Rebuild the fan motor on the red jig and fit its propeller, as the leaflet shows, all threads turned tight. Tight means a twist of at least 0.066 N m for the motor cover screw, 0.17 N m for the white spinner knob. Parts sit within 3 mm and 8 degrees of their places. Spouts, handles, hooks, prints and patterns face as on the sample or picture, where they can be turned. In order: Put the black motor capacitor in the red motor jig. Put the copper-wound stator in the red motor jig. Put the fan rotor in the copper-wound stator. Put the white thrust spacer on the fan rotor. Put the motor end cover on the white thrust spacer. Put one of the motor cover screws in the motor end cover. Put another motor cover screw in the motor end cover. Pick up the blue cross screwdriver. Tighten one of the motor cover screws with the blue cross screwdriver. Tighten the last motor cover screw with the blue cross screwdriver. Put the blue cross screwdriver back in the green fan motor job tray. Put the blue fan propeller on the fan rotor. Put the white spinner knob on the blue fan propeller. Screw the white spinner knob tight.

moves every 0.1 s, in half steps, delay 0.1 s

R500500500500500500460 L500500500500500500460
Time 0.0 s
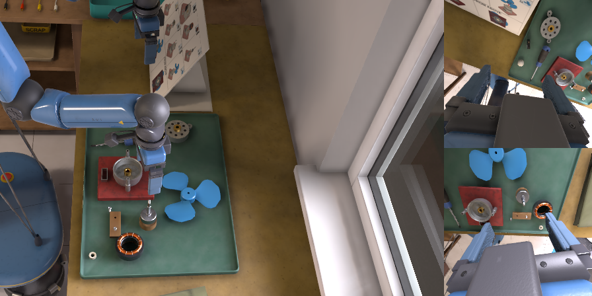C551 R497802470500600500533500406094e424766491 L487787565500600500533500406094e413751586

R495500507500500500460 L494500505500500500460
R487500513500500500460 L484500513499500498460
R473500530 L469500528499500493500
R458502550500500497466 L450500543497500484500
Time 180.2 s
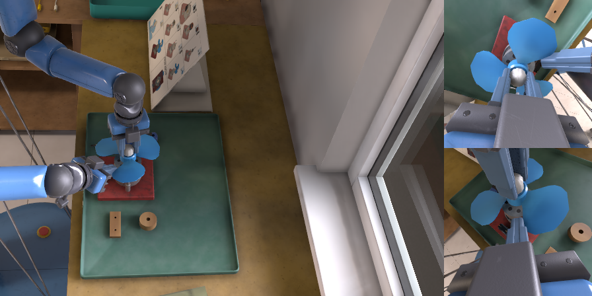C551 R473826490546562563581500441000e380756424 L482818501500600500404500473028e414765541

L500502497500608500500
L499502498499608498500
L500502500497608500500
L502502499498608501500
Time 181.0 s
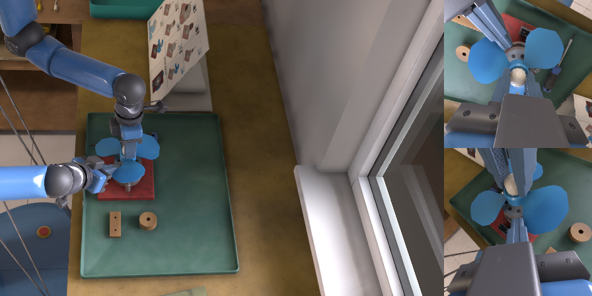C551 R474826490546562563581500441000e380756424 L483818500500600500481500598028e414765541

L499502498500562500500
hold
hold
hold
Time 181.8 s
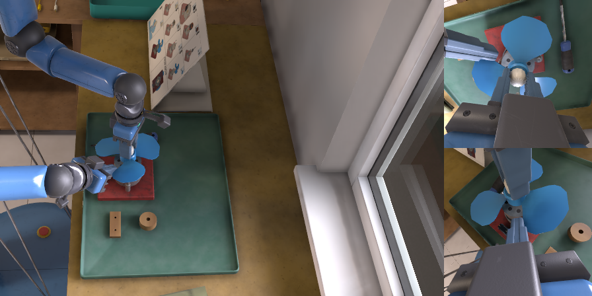C551 R474826490546562563581500441000e380756424 L483818500499600500530500596036e415764541

hold
hold
L500498500500474500500
L500498500502432499500
L500500500502402499500
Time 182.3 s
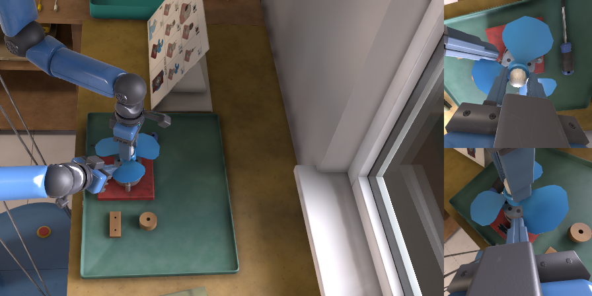C551 R474826490546562563581500441000e380756424 L483818500499600500522501598037e414765541

L498500501500392500500
L498500501500392500500
L500500500500392500500
L500500500500392500500
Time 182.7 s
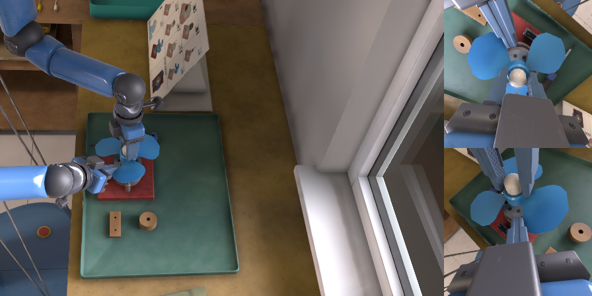C551 R474826490546562563581500441000e380756424 L482818501500600500446500584037e414765541

L500498500501394502500
L500498500501394502500
L500500500500392500500
L500500500500392500500
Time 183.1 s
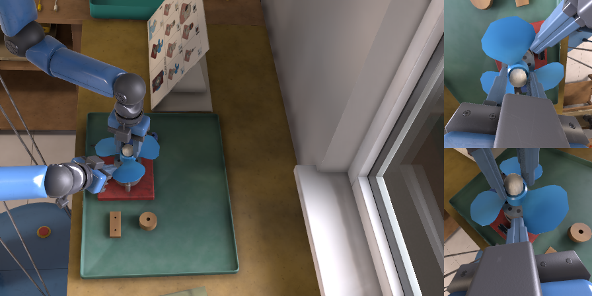C551 R474826490546562563581500441000e380756424 L483818500499600500402499518037e414765541

L500500500500392500500
L500500500500392500500
L499500498501392502500
L499498498501392502500
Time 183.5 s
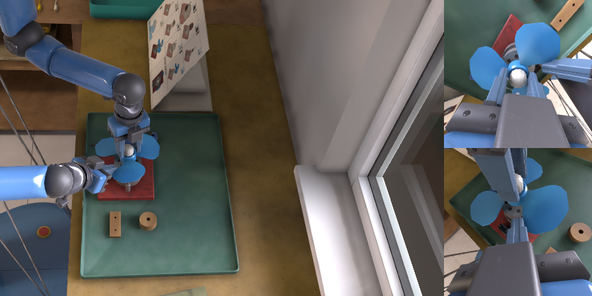C551 R474826490546562563581500441000e380756424 L483819501500600500420500440037e414765541

L500498500500392500500
L500500500500392500500
L500500500500392500500
L500500500500392500500
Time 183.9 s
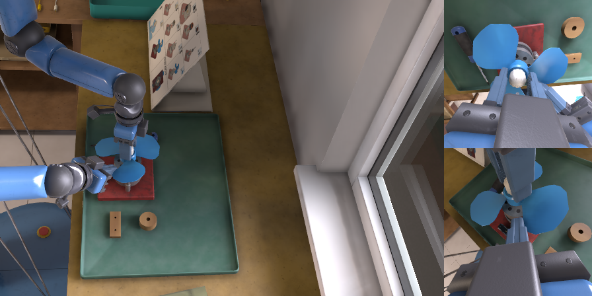C551 R474826490546562563581500441000e380756424 L482818500499600500491500400037e414765541

L500500500500392500500
L500500500500392500500
L500498500501394502500
L500498500501392502500
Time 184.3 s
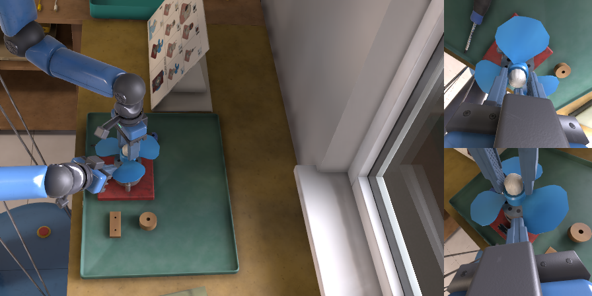C551 R474826490546562563581500441000e380756424 L483818500500600500567500426037e414765541

L500500500500392500500
L500500500500392500500
L500500500500392500500
L500500500500392500500
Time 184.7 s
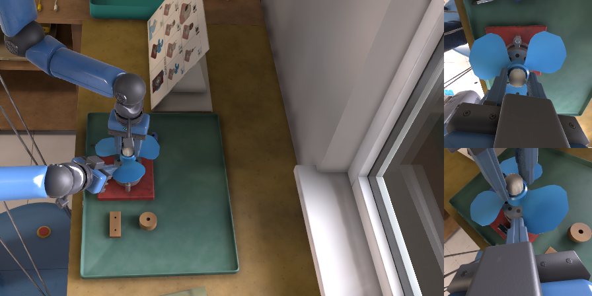C551 R474826490546562563581500441000e380756424 L483818500499600500600501500037e414765541

L498500501500392500500
L500498500501416502500
L500498500501462502500
L500500500502492499500
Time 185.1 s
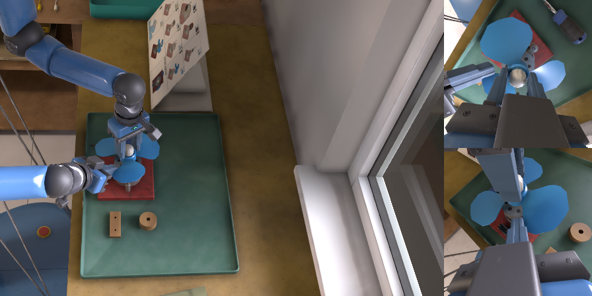C551 R474826490546562563581500441000e380756424 L482818500499600499573501568037e414765541

L500500500
L500500500500500500500
hold
L500500500500500500482
hold
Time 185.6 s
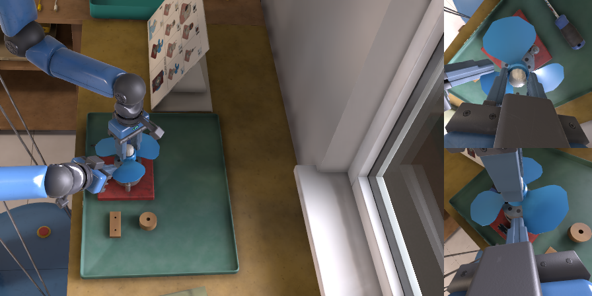C551 R474826490546562563581500441000e380756424 L482818500499600500570500571037e414765541

hold
hold
hold
hold
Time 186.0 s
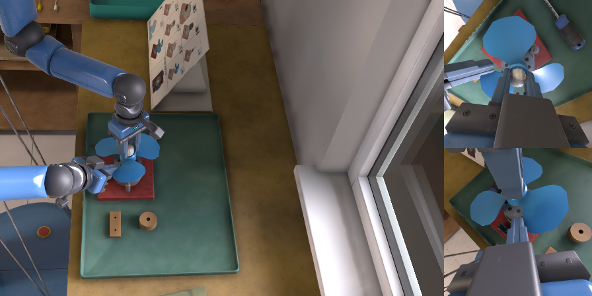C551 R474826490546562563581500441000e380756424 L483818500500600500570500571027e414765541

L500498500500526500500
L500498500500570500500
L500500500498598501500
L500500500498606501500
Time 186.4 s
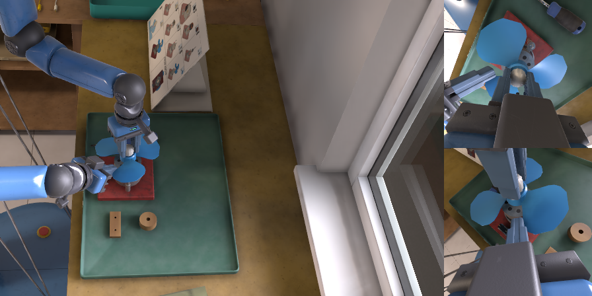C551 R474826490546562563581500441000e380756424 L483818500499600500591500542027e414765541

L500500500499606498500
L500500500499608498500
L500500500500608500500
L500500500500608500500
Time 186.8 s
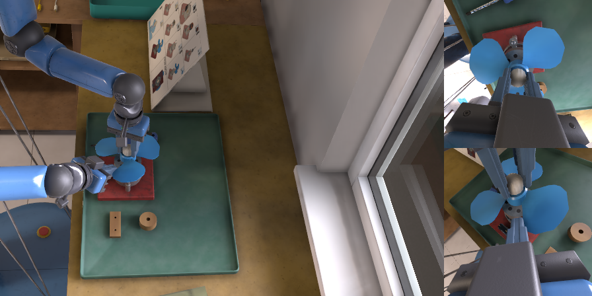C551 R473826490546562563581500441000e380756424 L482818500500600500593500462027e414765541

L500500500498608501500
L500500500498608501500
L500500500500608500500
L500500500499608498500
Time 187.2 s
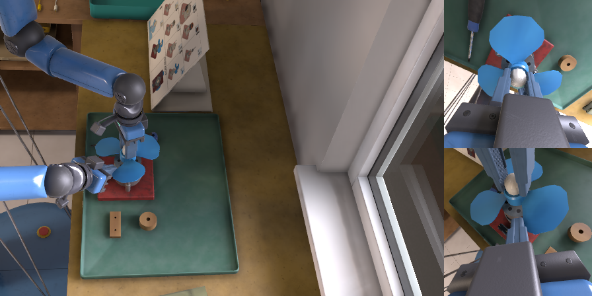C551 R474826490546562563581500441000e380756424 L482818500499600500535500406027e414765541

L500500500499608498500
L502500499500608500500
L502500499500608500500
L502500499499608498500
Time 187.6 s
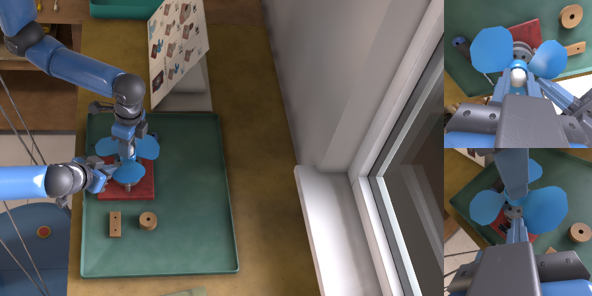C551 R473826490546562563581500441000e380756424 L482818500499600500455500411027e414765541

L502500499497606500500
L502500499498608501500
L502500499500608500500
L502500499499608498500
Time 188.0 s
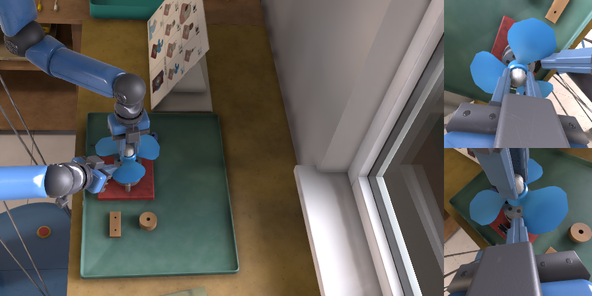C551 R473826490546562563581500441000e380756424 L482819501499600500404499473027e414765541

L502500499497608500500
L502500499500608500500
L502500499500608500500
L500500500499608498500
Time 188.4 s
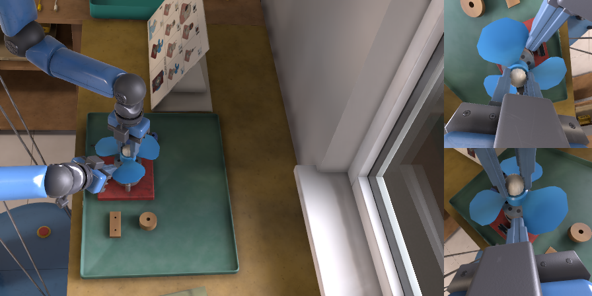C551 R473826490546562563581500441000e380756424 L482819500499600500415499553027e414765541

L500500500499608498500
L500500500499608498500
L500500500500608500500
L500500500500608500500
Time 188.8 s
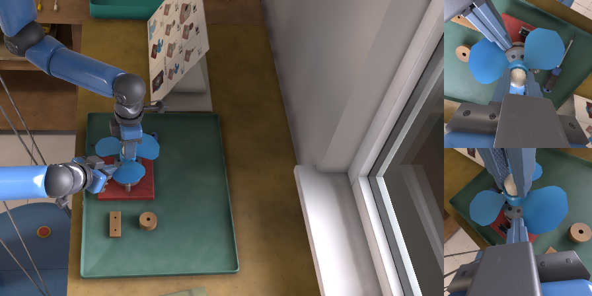C551 R474826490546562564581500441000e380756424 L482819500500600500481500598027e414765541

L500500500500582500500
L500500500500538500500
hold
hold
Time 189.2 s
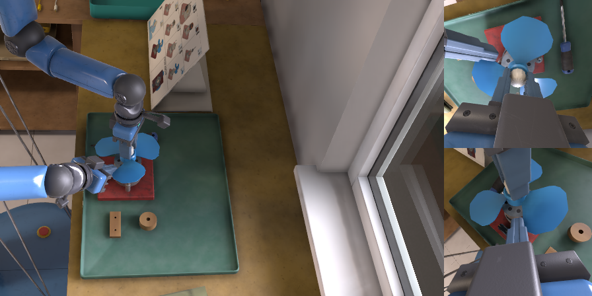C551 R474826490546562564581500441000e380756424 L483819500499600500529500596027e414765541

L500500500497500500510
hold
L500500500500500500500
hold
